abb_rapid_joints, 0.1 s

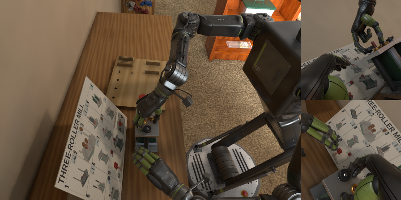R joints 92 8 -95 80 61 -65 60, 563 81 163, 0 0 -100, 94 34 0, 43, tips 15 20 124, 25 80 126, 6 75 125, -10 40 66, -21 39 59. L joints 28 41 -26 75 138 -44 -87, 582 207 106, 44 -67 -60, -42 43 -80, 96, tips 15 12 123, 21 -106 124, 4 -106 125, -13 -107 122, -28 -104 102. Torso joints 432. Base. Camera 668 554 839, -14 -65 -74, -99 16 5
T_ROB_R: MoveAbsJ [92.2,8.0,-94.8,80.1,61.1,-64.6,60.3], vmax, fine, tool0;
T_ROB_R: g_MoveTo 42.6;
T_ROB_R: Set_thumb [15.4,19.6,124.4];
T_ROB_R: Set_index [24.9,79.6,125.9];
T_ROB_R: Set_middle [6.4,74.9,125.2];
T_ROB_R: Set_ring [-9.7,40.3,65.9];
T_ROB_R: Set_little [-21.5,39.4,59.3];
T_ROB_L: MoveAbsJ [27.7,40.8,-26.1,74.8,137.8,-44.4,-86.8], vmax, fine, tool0;
T_ROB_L: g_MoveTo 96.0;
T_ROB_L: Set_thumb [15.0,12.0,123.1];
T_ROB_L: Set_index [21.1,-105.7,124.2];
T_ROB_L: Set_middle [4.0,-106.2,125.3];
T_ROB_L: Set_ring [-12.5,-106.9,121.6];
T_ROB_L: Set_little [-28.1,-104.4,102.2];
Set_torso [431.5];
Set_base [0.0,0.0,0.0];

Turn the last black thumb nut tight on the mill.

T_ROB_R: MoveAbsJ [91.1,3.9,-94.0,70.4,63.0,-62.8,54.5], vmax, fine, tool0;
T_ROB_R: g_MoveTo 39.0;
T_ROB_R: Set_thumb [15.4,20.2,124.4];
T_ROB_R: Set_index [23.4,73.5,125.2];
T_ROB_R: Set_middle [6.0,73.5,125.3];
T_ROB_R: Set_little [-21.3,39.5,59.4];
T_ROB_L: MoveAbsJ [27.6,40.8,-26.0,74.5,138.0,-44.7,-87.0], vmax, fine, tool0;
T_ROB_L: Set_thumb [15.0,11.9,123.1];
T_ROB_L: Set_index [21.1,-105.6,124.2];
Set_base [0.0,-0.1,0.0];
